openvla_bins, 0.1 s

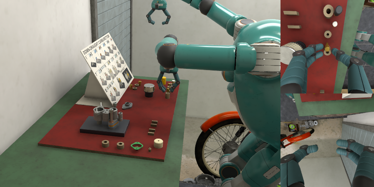R 106 -407 1779, -3 92 39, -98 -10 16, 42, tips 0 -30 129, 12 29 130, -12 29 130. L 137 -23 1489, -1 92 39, 98 9 -20, 21, tips 0 20 145, 12 -18 147, -12 -18 146. Base. Camera 610, 2 -92 -39

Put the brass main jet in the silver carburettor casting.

128 128 128 128 128 128 85 128 128 128 128 128 128 128 128 128 128 128 128 128 128 128 30 128 126 128 128 130 128 128 130 128 128 128 128
